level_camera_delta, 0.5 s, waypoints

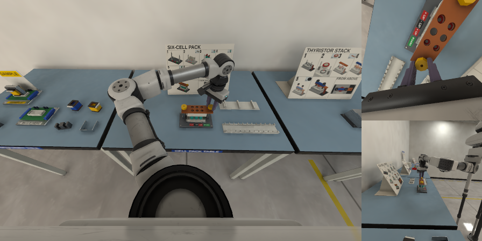R 157 471 446, 0 100 0, -67 0 74, 27. Base. Head 0 53. Camera 1407, 0 80 60, 100 0 0

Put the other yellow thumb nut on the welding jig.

R500501499499517500515 B500500500 E500499
